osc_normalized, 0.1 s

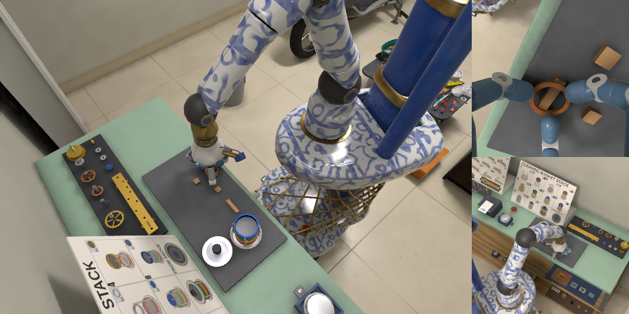R 450 70 19, 0 0 -100, 92 38 0, 34, tips 0 -26 132, 21 12 132, -22 12 132. Camera 484 521 737, -13 -55 -83, -96 27 -3

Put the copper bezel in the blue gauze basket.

[0.001, 0.000, 0.008, 0.000, 0.000, 0.000, 0.73, 0.000, 0.015, 0.003, 0.000, 0.000, 0.000, 0.007, -0.003, 0.003]
